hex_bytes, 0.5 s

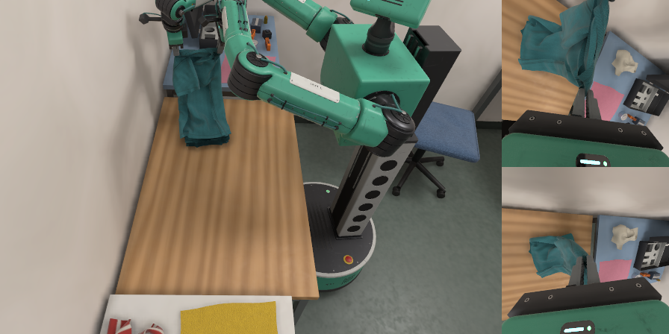R -238 666 1111, -8 94 32, -23 -33 91, 7. L -81 673 1150, -23 93 27, -23 -32 92, 4. Base. Camera 999, 4 76 65, 100 -5 0

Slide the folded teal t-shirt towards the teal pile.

8008048707E380D806EF87E67F08697E97FB7FBFFF800800800
